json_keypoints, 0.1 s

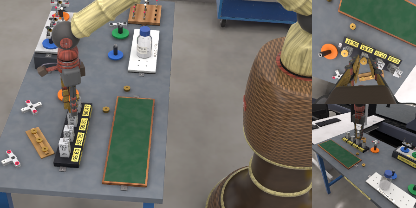R 786 131 95, 0 -1 -100, -39 92 -1, 30. Camera 529 1379 1231, -1 -75 -66, -100 -3 4
{"arm": {"points": [786.4, 131.3, 214.5, 796.4, 107.5, 94.7, 776.5, 153.8, 94.4]}}

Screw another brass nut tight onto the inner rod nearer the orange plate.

{"arm": {"points": [786.1, 130.9, 214.8, 798.6, 108.3, 94.9, 773.8, 152.1, 94.6]}}
